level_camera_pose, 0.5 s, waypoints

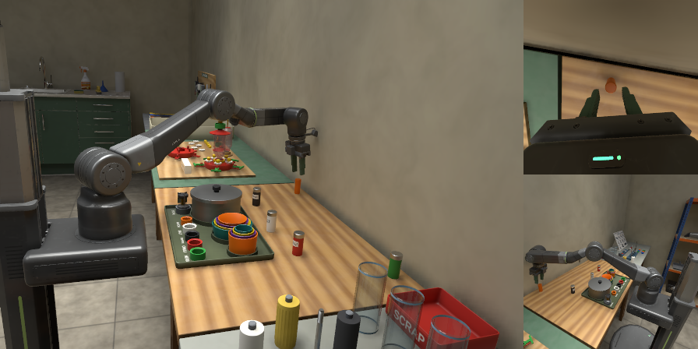R 177 432 1578, 13 99 8, 53 0 -85, 41. Base. Camera 533, 2 28 96, 100 -6 0
R544608644513599508553500415041 B500500500

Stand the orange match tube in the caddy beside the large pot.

R545610645513599508554500416041
